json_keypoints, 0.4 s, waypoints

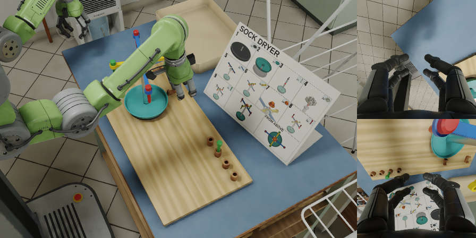R 564 -140 244, 18 6 -98, 9 99 8, 27, tips 18 -21 147, 18 21 147, -18 22 146, -18 -21 147. L 383 374 155, 0 0 -100, 82 -58 0, 31, tips 19 24 147, 18 -24 147, -18 -24 147, -18 24 147. Base. Camera 190 -810 1108, 29 53 -80, 88 -47 0
{"right": {"points": [542.5, -147.5, 361.8, 561.9, -163.3, 242.1, 566.0, -117.0, 245.8], "thumb": [18.0, -21.2, 146.9], "index": [18.4, 21.4, 146.7], "middle": [-18.4, 21.6, 146.4], "ring": [-18.4, -21.4, 146.7]}, "left": {"points": [383.8, 374.6, 274.8, 404.5, 359.5, 154.8, 362.4, 389.2, 154.8], "thumb": [18.5, 23.7, 146.6], "index": [18.4, -23.8, 146.5], "middle": [-18.4, -24.3, 146.8], "ring": [-18.4, 23.5, 146.6]}, "base": [0.0, 0.0, 0.000]}

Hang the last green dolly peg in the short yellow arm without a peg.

{"right": {"points": [618.9, -250.5, 285.3, 611.7, -271.9, 165.1, 629.9, -228.6, 165.5], "thumb": [18.0, -21.3, 146.9], "index": [18.4, 21.2, 146.7], "middle": [-18.4, 21.8, 146.4], "ring": [-18.4, -21.6, 146.8]}, "left": {"points": [384.2, 374.2, 274.6, 404.6, 359.3, 154.5, 362.8, 388.8, 154.7], "thumb": [18.5, 23.0, 146.6], "index": [18.4, -23.3, 146.5], "middle": [-18.4, -24.8, 147.6], "ring": [-18.4, 24.0, 147.4]}}
